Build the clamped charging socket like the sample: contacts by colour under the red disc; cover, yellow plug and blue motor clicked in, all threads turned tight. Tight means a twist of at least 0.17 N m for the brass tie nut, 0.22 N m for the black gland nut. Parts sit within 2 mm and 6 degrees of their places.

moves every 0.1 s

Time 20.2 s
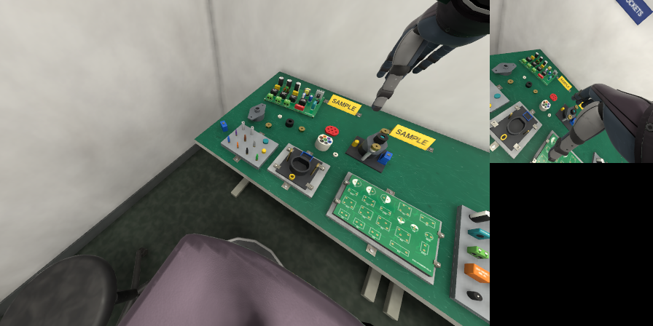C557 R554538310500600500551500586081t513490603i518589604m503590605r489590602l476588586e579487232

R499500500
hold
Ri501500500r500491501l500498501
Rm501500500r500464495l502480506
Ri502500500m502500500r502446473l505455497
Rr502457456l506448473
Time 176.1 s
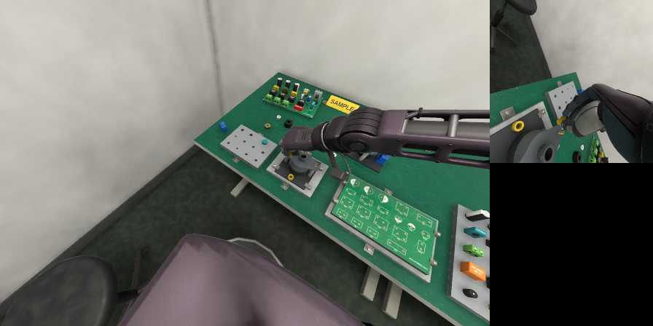C557 R533596317512594533406500535005t513530604i520546605m505549606r492534548l482534543e596526258

R513536481499514500500e518539489
R506536493e511538497
R500529499500502500500t501511497i499496499m499490495r499501499e503528503
R498521500t501509497i499498499
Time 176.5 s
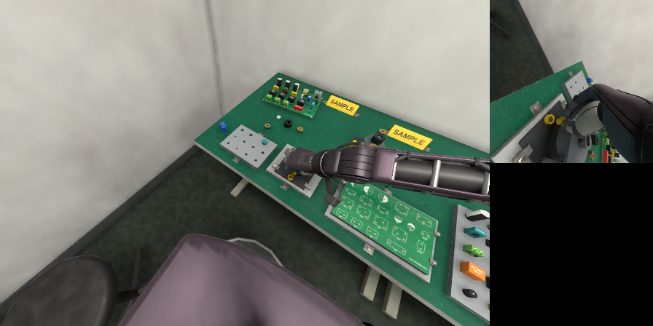C557 R537610312516594530412500547005t513530604i521545605m506549606r492535547l482535543e601540255

R498512500
R499505500r500501500
R499501500
hold
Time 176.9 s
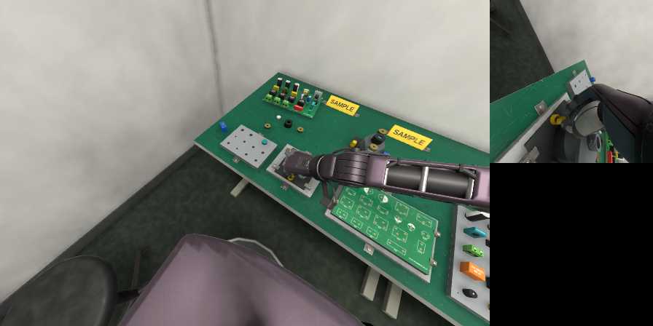C557 R537613312516594530412500547005t514530604i520546605m505549606r491536547l482535543e601543256

hold
R498500500
R496500501
R495501502
R497502501t499509498i499497500
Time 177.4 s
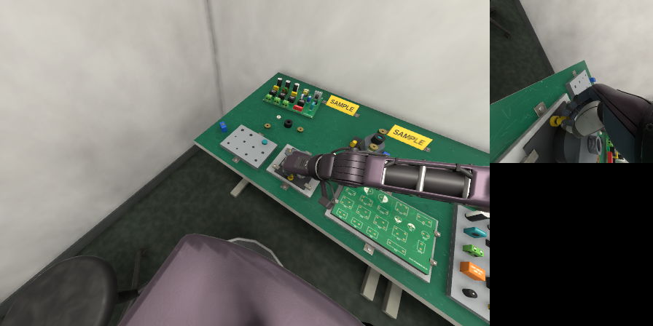C557 R536613313516594530411500547005t514530604i520546605m505549606r491536547l482535543e601544257

R499504500
R500505500
R500505500
R500506500t500511496m500489494
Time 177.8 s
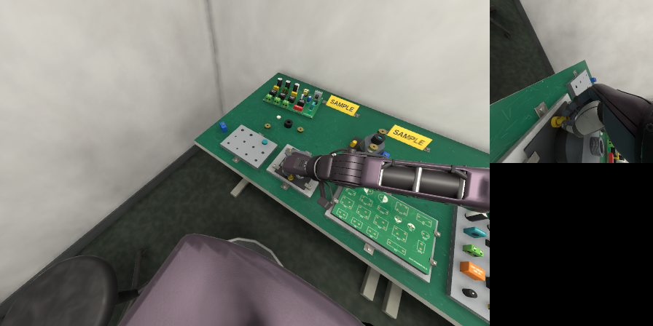C557 R536614313516594531411500546005t512529604i520545606m505549606r491536547l482535543e601545257

R500507500t501512496i499497499
R500509500t502514494i499496498m500488493
R500511500t502514495m499490495
R500512500i499497499
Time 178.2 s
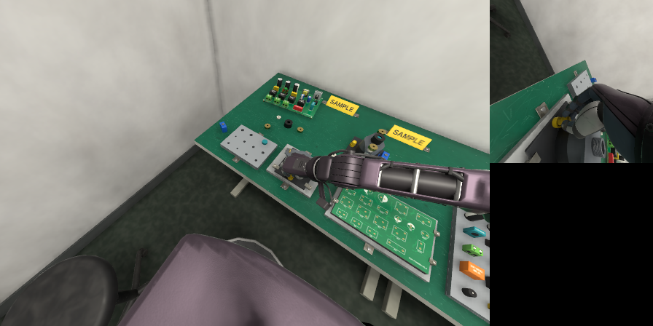C557 R536615313516594531411499546005t512529604i520544605m505549605r491536547l482535543e601546257

R501512501i498494498m499492497
hold
R501510502
R500501502499500500500
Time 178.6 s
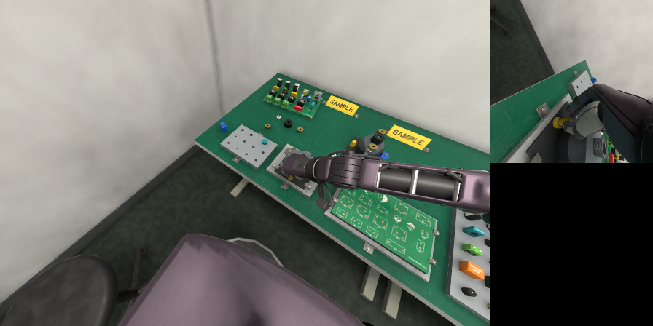C557 R536615313516594531411500546004t511529604i519543605m504549605r491536547l482535543e601547258

hold
hold
hold
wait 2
R499500501
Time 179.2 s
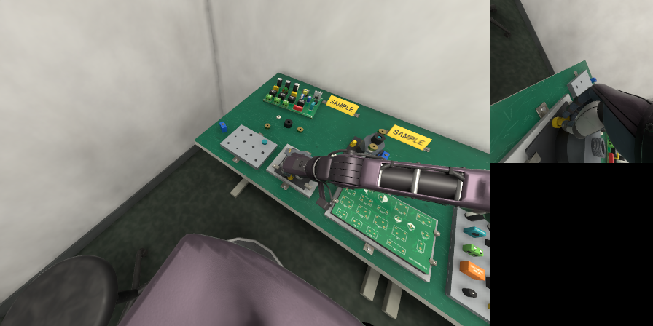C557 R536615313516594531411500546004t512529604i519543605m504549605r491536547l482535543e601546257

hold
hold
hold
R499500500
hold
hold
hold
R499500500t501514496m500491496
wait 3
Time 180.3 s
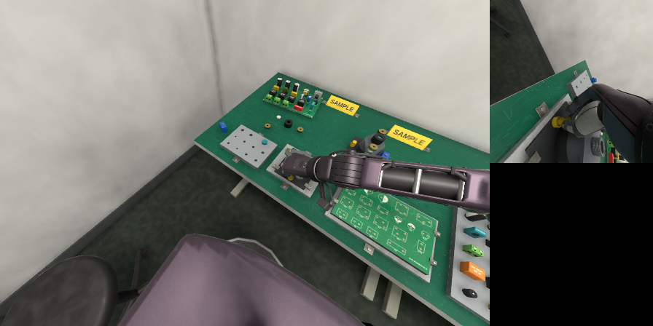C557 R536614312516594531411500546004t512530604i519543605m504549606r491536547l482535543e601546257

Rt501511496i499496498m500492496
Rt500505498i500498499m500496498
Rt500499500i500501500m500501500
Rt500497500i500503500m500503500
Rt500496500i500505500m500505500
Rt501487500i500518500m500514500r500498502l500499503
Rt501486500i500518500m500511500r500497503
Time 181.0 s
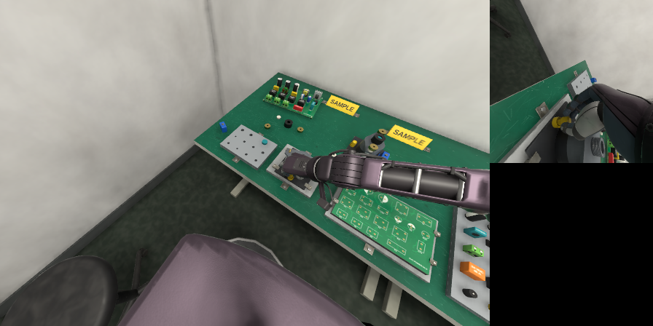C557 R536614312516594531411500546017t512524604i519550605m504556606r491536547l482535543e601546257

Rt501492500i500512500m501506499r500499505l500498505
Rt500499500r500500504l500499503
Rt500502500r500500503l500500503
Rl501500501
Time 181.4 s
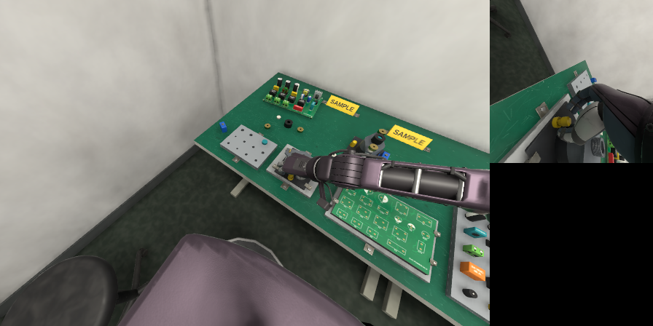C557 R536614312516594531411500546033t512516604i519562605m505562605r492534552l481533548e601546257

R500497500497500501500r500500502l501500501
R500494502494500502500l501500501
R500492503490500504500r500500502
R499492503486501506500l500500501e488469510
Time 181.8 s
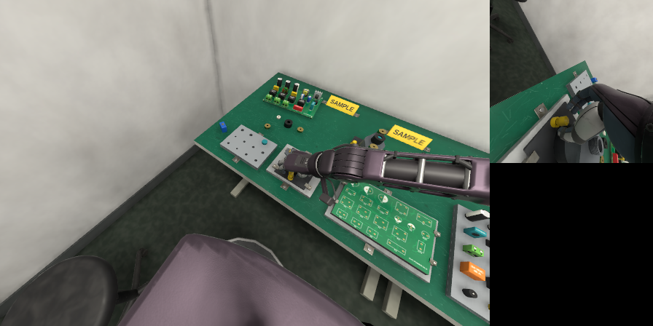C557 R536613313513596523411501546032t512517604i519562605m505562605r492534554l482533549e599539259

R498493505485501508500e490482509
R495496507485501508500
R492499507488500507500
R491502506491500505500
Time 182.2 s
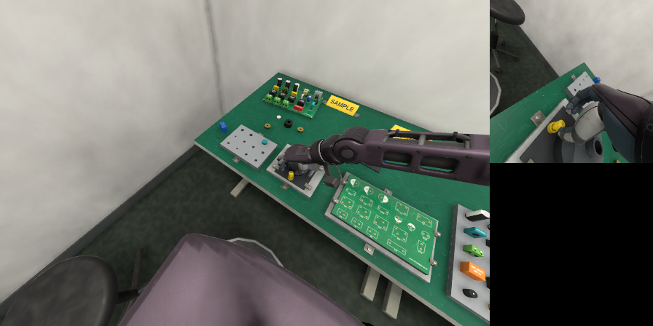C557 R534611315503600504412501547032t512517604i519562605m505562605r492534555l482533550e596537262

R493504504495500503500
R496505501
R498505500
R499506500
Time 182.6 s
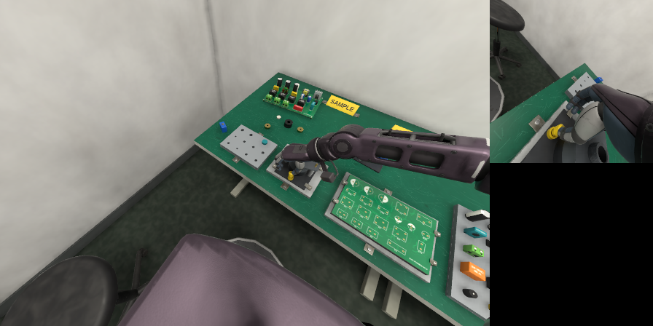C557 R533613316500600500412500547032t512517604i519562605m505562605r492534555l482533550e595540264

R499507500
R499509500499500500500
R499511499
R499512499
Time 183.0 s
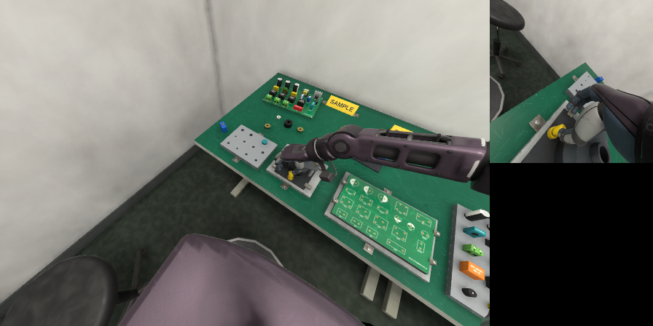C557 R533613316501600499412501547034t511515604i519562605m505562605r492534555l482533550e595541265

R499514499t502502501e499506502
R499514500t503504501
Rt503506500
Rt501510500
